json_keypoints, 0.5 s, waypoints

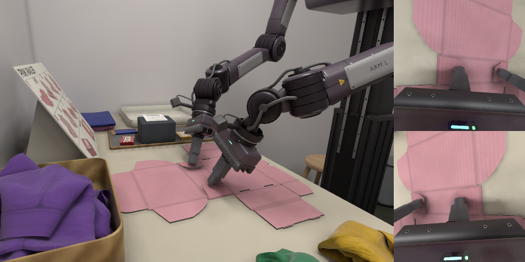R 524 -44 24, 34 32 -88, 0 -94 -34, 0. L 525 82 24, 34 -32 -88, 0 -94 34, 0. Base. Camera 788 549 290, -40 -87 -27, -91 41 4
{"right": {"points": [483.3, -82.8, 130.4, 524.4, -34.7, 27.9, 524.4, -53.5, 21.0]}, "left": {"points": [483.9, 120.1, 130.3, 524.9, 72.5, 27.5, 525.0, 91.3, 20.8]}, "base": [0.0, 0.0, 0.000]}

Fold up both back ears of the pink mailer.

{"right": {"points": [477.7, -89.1, 158.8, 518.6, -41.3, 56.2, 518.5, -60.1, 49.3]}, "left": {"points": [478.2, 126.0, 158.9, 519.0, 78.5, 56.0, 519.0, 97.7, 49.1]}}
